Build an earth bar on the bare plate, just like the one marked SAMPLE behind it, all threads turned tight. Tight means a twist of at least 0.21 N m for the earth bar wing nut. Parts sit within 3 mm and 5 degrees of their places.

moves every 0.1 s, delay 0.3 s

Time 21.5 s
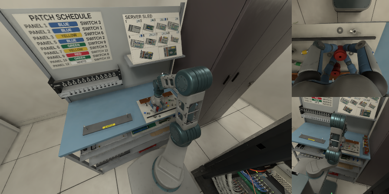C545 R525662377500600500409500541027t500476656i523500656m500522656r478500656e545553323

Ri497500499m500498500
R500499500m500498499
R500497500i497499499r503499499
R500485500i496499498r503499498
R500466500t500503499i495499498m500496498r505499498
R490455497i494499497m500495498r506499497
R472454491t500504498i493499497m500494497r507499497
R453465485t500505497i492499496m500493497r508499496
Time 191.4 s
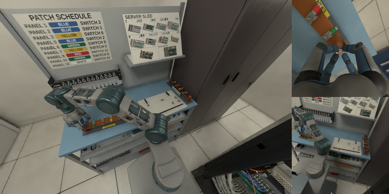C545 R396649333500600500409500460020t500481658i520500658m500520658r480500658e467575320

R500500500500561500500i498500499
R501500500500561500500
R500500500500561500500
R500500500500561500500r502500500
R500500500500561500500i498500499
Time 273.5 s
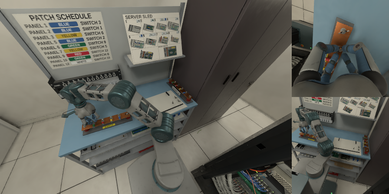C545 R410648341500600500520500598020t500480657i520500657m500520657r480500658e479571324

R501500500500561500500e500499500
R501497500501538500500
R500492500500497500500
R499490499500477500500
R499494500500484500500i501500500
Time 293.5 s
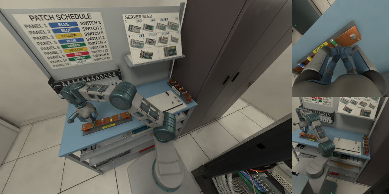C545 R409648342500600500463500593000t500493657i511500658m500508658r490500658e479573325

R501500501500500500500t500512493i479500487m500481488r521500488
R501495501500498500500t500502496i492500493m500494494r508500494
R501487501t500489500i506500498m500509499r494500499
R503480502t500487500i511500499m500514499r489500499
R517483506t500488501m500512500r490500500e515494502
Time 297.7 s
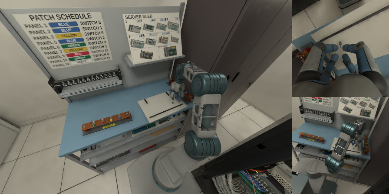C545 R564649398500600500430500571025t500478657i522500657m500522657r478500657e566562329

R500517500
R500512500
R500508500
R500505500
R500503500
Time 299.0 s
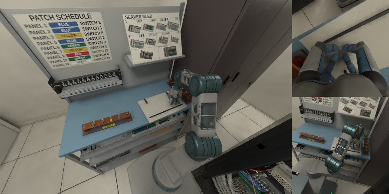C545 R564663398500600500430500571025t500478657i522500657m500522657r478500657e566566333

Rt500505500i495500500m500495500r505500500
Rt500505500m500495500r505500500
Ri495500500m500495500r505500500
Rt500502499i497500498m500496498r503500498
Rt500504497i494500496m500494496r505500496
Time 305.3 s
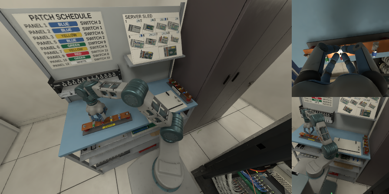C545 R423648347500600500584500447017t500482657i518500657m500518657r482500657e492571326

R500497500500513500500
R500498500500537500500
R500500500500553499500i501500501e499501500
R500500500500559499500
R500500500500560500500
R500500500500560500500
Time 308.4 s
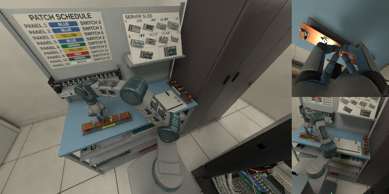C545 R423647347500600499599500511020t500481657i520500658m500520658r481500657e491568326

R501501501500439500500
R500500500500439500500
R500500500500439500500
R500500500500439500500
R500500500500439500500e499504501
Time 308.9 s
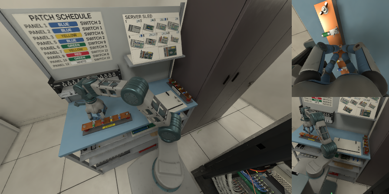C545 R423645347500600500554500584019t500481657i520500658m500519658r481500657e492568326

R500500500500439500500
R500500500500440500500
R500500500500439500500
R500500499500439500500
R500500500500439500500
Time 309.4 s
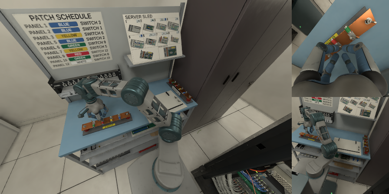C545 R423645347500600500438500579019t500481658i520500658m500519658r481500657e492569326

R500500500501439500500e499504499
R500500500501439500500
R500499500500439500500
R500500500500440500500
R500500500500440500500
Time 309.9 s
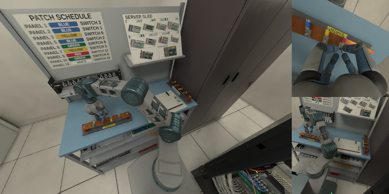C545 R423645347500600500401500490019t500481658i520500658m500519658r481500657e492569326

R500500500500439500500
R500500500500439500500e501504500
R500503500500448500500
R501509500500465500500
R500510500500495500500
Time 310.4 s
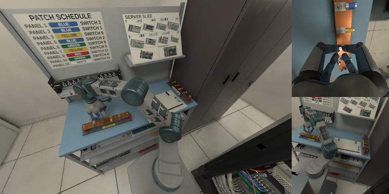C545 R423644347500600500466500406019t500481658i520500658m500519658r481500657e492569326

R500506500501530500500
R500501500501553500500
R500501500500561500500
R500501500500561500500e501502500
R500501500500561500500
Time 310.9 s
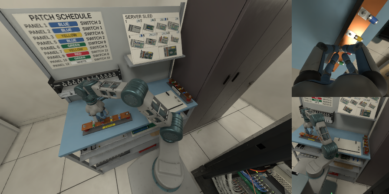C545 R423647347500600500498500400019t500481658i520500658m500519658r481500657e491571326

R500500500500561500500i499500500r500500501
R500501500500561500500
R500500500500561500500i498500499
R500500500500561500500
R500501500500561500500e501502500
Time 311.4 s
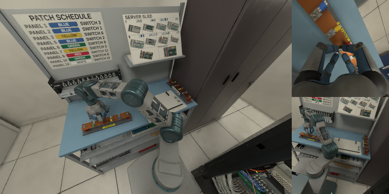C545 R423648347500600500409500458019t500481658i520500658m500519658r480500657e491570326

R500501501500561501500
R500500501500561501500r501500499
R500500500500561500500
R500500501500561500500
R500500501500561500500
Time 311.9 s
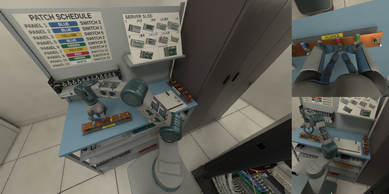C545 R423647347500600500423500564019t500481658i520500657m500519658r480500658e491570326

R500500500500561500500e501500500
R500500500500561500500
R500500501500561501500
R500500500500561500500r502500499
R500500500500561500500e501501500
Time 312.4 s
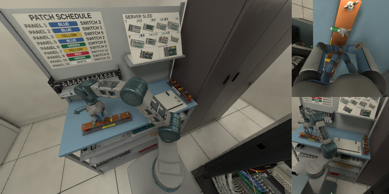C545 R423648347500600500524500597019t500481658i520500657m500519658r480500658e491569326

R500500500500561500500
R500497500500538500500
R500492500500498500500
R500490500500478500500
R500494500500484500500i500500501
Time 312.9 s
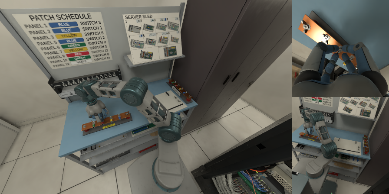C545 R423648347500600500598500521019t500481658i519500657m500519658r480500658e491569326

Rr500500501
hold
Ri501500500
R500500500500487500500r499500500
R500499500500463500500
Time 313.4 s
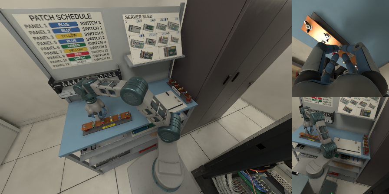C545 R423645347500600500595500531019t500481658i519500658m500519658r481500657e491568326

R501499499500445500500
R501500500500440500500e501503500
R500500500500439500500
R500500500500439500500
R500500500500439500500
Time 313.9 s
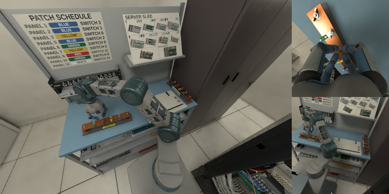C545 R423645347500600500571500570019t500481658i520500658m500519658r480500658e491568326

R500500500500439500500e501502500
R500500501499439500500
R500500500499439500500
R500500500500439500500
R500500500500439500500
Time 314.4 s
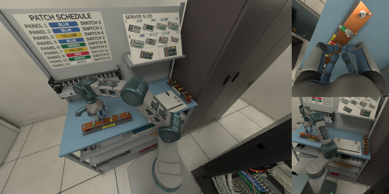C545 R423645347500600500468500595019t500481658i520500658m500519658r480500658e492568326

R500500500500440500500e501504500
R500500500500440500500
R500500499500439500500
R500500500500439500500
R500500500500439500500
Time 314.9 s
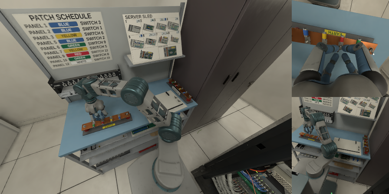C545 R423645347500600500401500513019t500481658i520500658m500519658r480500658e492569326

R500499500500439500500
R500499500500439500500e500503500
R500500500500439501500
R501504500500449501500
R500509499501465500500
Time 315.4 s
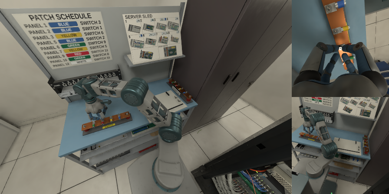C545 R423644347500600500446500416019t500481658i520500658m500519658r480500658e491569326

R500510500501495500500
R500506500500530500500
R501502501500553500500
R500501501500561500500e501502500
R500501500500562500500
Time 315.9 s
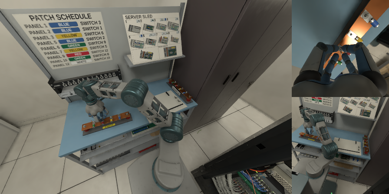C545 R423648347500600500513500401020t500481658i520500658m500519658r480500658e492571326

R500501500500562500500m500500499
R500501500500562500500
R500500501500561500500
R500500501499561500500m500499500e500502502
R500501500499561500500
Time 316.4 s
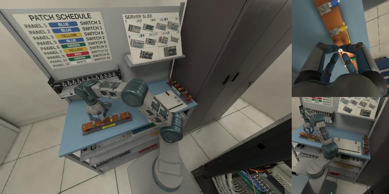C545 R423648347500600500414500449020t500480658i520500658m500520658r480500658e492570326

R500501500500561500500
R500500500500561500500
R500500500500561500500
R500500500500561500500e501502500
R500501500500561500500t500501499m500498499
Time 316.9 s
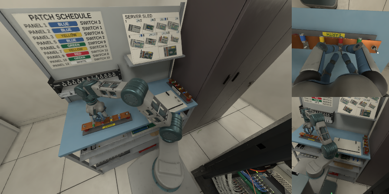C545 R423647347500600500416500555021t500480658i520500658m500520658r480500658e491569326

R500500500500561500500
R500500500500561500500
R500500500500561500500
R500500500500561500500
R499500500500561500500e502502500
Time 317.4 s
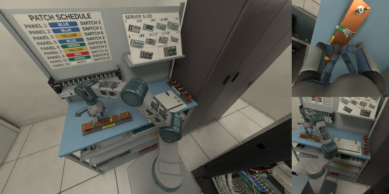C545 R423648347500600500502500600021t500480657i520500658m500520657r480500658e491570326

R500500500500561500500
R500500501500561500500m500498500
R500497500500538500500t500502500
R500491500500498500500
R500490500500464500500
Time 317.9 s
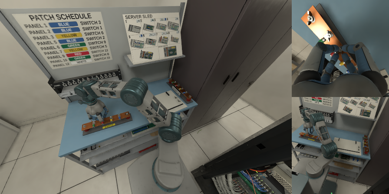C545 R423648347500600500591500542021t500480657i520500658m500520657r480500658e491569326

R500495500500447500500t500499500m500500499
R500499500500441500500t500499500m500501500
R500499500500439500500e503503499
R500500500500439500500
R500500500500439500500
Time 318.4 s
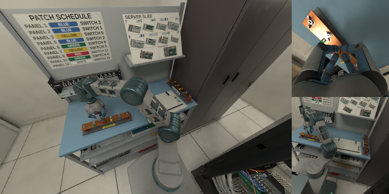C545 R423645347500600500585500552018t500482657i520500658m500518657r480500658e491568326

R500500500500439500500
R500500500500439500500
R500500500500439500500e502504500
R500500500500439500500
R501500500500439500500
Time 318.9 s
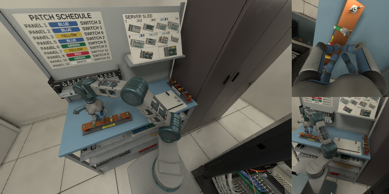C545 R423644347500600500479500598019t500481657i520500658m500519657r480500658e492568326

R500500500500439500500
R500500500500439500500
R500500500500439500500e499504501
R500500500500439500500
R500500500500439500500
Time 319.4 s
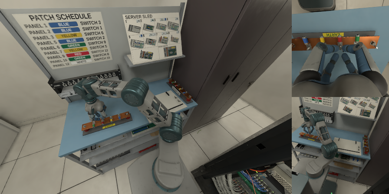C545 R423645347500600500406500534019t500481657i520500658m500519657r480500658e492569326

R500500500500440500500
R500500500500440500500
R500500500500439500500
R500500500501439500500
R500503500501448500500e499505499
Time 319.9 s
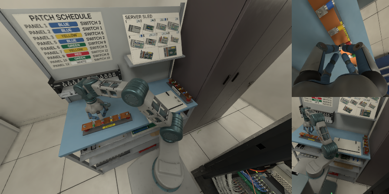C545 R423645347500600500428499430019t500481657i520500658m500519657r480500658e492570326

R500509499500465500500
R501510500500482500500
R500506500500493500500
hold
hold
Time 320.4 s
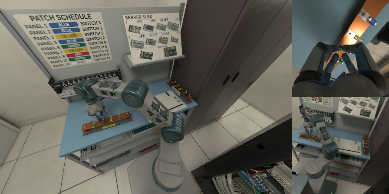C545 R423647347500600500515500401019t500481657i520500658m500519657r480500658e492572326

R500500500500525500500
R500500500500550500500r501500500
R500500500500561500500
R500500500500561500500
R500500500500561500500i499500499e500501500
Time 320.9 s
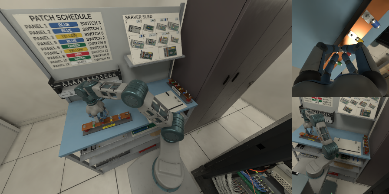C545 R423648347500600500509500400019t500481657i520500658m500519657r480500658e492572326

R500500500500561500500r501500499
R500500500500561500500i498500499
R500500500500561500500
R500500500500561500500e500501500
R500500500500561500500
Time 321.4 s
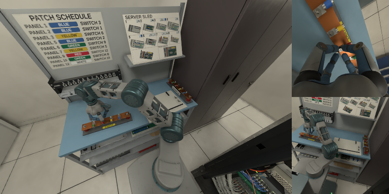C545 R423648347500600500409500459019t500481657i520500657m500519657r480500658e491571326

R500500500500561500500
R500500500500561500500
R500500500500561500500i497500499
R500500501500561500500e500502501
R500500501500561501500
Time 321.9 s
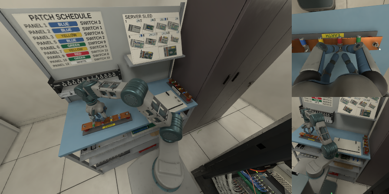C545 R423648347500600500417500555019t500481657i520500657m500519657r480500657e491570326

R500500501500561501500r502500499
R500500500500561500500i498500500
R500500500500561500500
R501500500500561500500r502500500e502501500
R501500500500561500500
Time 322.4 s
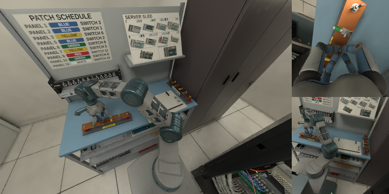C545 R423648347500600500513500599019t500481657i520500657m500519657r480500657e491570326

R500500500500561500500
R500499500500554500500
R500494500500518500500r502500499
R500489500500479500500r503500499
R500491500500454500500i500500499r501500499
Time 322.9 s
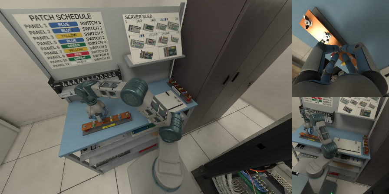C545 R423648347500600500595500531019t500481657i519500658m500519657r480500658e491569326

R500497500500443500500i501500500r499500500e501503500
R500500500500439500500
R500500500500439500500
R500500500500439500500
R500500500500439500500
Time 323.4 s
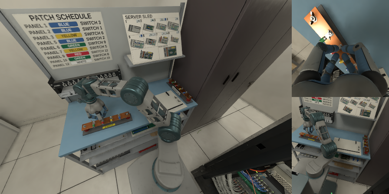C545 R423645347500600500579500561019t500481657i518500657m500519657r482500657e492569326

R500500500500439500500e501502500
R500500500500439500500
R500500500500439500500
R500500500500439500500
R500500500500439500500e499504501
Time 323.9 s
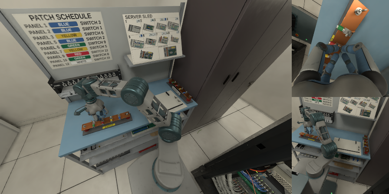C545 R423645347500600500479500598019t500481657i519500657m500519657r481500657e492569326

R500500500500440500500
R500500500500440500500
R500500499500439500500
R500500500500439500500
R500500500500439500500
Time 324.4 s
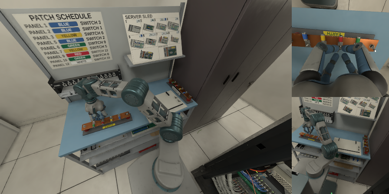C545 R423645347500600500403500524019t500481657i519500657m500519657r481500657e492570326

R500500500501439500500e500505499
R500500500501439500500
R501500500500439500500
R500501500500442500500
R500506500500457500500
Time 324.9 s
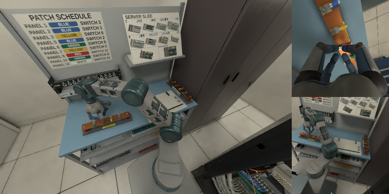C545 R423645347500600500437500423019t500481657i519500657m500519657r481500657e492570326

R500510500500478500500
R500509500500513500500
R500504500501544500500
R500500500501558500500e502501498
R500501500500561500500
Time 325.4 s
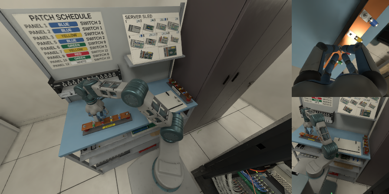C545 R423647347500600500516500401019t500481657i519500657m500519657r481500657e491571326

R500501501500561500500
R500501500500561500500m500501500
R500500500500561500500
R500500501500561500500m500501501e499503501
R500501501500561500500m500501501
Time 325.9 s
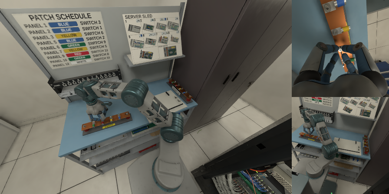C545 R423648347500600500428500431019t500480657i519500657m500519657r481500657e491571326

R500501500500561500500
R500501500499561500500
R500501500500561500500
R500500500500561500500
R500500500500561500500
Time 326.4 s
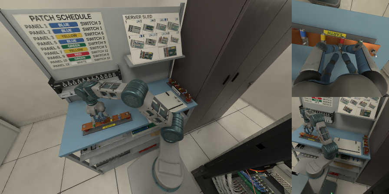C545 R423648347500600500411500545021t500480657i519500657m500520658r481500657e491571326

R500500501500561501500m500499500e500502501
R500500501500561500500t500501500
R500500500500561500500
R499501500500561500500m500499499
R500501500500561500500m500498499
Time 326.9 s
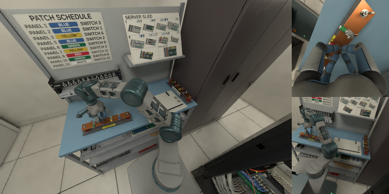C545 R423648347500600500491500600022t500480658i519500657m500520658r481500657e491570326

R500500500500561500500e502501500
R500500500501561500500m500498499
R500499500501554500500
R500494501500519500500
R500489501500483500500m500498499
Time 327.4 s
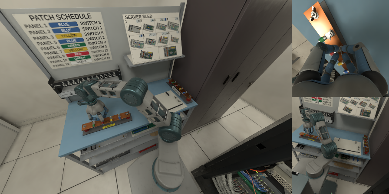C545 R423648347500600499586500552021t500480658i519500657m500520658r481500657e491570326

R500491500500478500500
Rm500501500
hold
hold
R500500500500475500500t500505500i495500500m500496500r504500500
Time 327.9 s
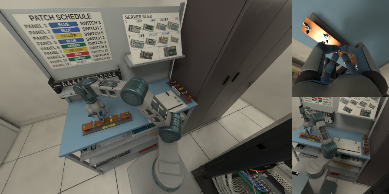C545 R423645347500600500595500530019t500481658i519500657m500519657r481500657e491569326

R500500500500451500500e501503500
R501500500500441500500t500505500i495500500r504500500
R501499500500440500500t500505500i495500500m500496500r505500500
R500499500500439500500t500505500i495500500m500496500
R500500500500439500500t500505500i495500500m500496500r505500500e501502500
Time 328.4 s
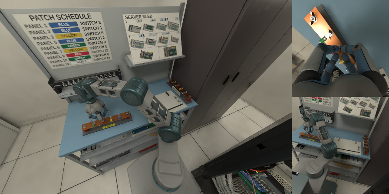C545 R423645347500600500579500561014t500484658i516500658m500517657r483500657e492569326

R500500500499440500500t500506500i494500500m500496500r505500500
R500500500499440500500t500506499i494500499m500495500r505500500
R500500500500440500500i494500499m500495500r506500500
R500500500500439500500m500494499r507500499
R500500500500439500500t500506497i493500497m500496498r506500497e501503500
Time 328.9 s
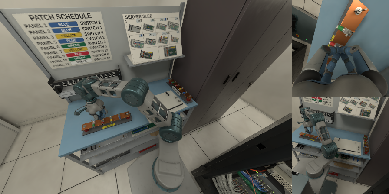C545 R423644347500600500470500595004t500489659i511500659m500513658r488500658e492569326

R500500500500440500500t500508496i490500495m500493496r508500495
R501500500500440500500
R500500499500440500500t500507496m500493496
R499500500500440500500
R500500500500439500500i491500495e500502500
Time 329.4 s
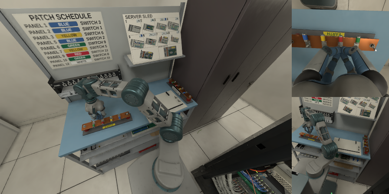C545 R424645347500600500403500526003t500490659i511500660m500512659r489500659e492570326

R500500500500439500500
R500500500500440500500t500506497i492500495
R500500500501440500500
R500500499501440500500i492500496r507500496e500503498
R500499499500440500500
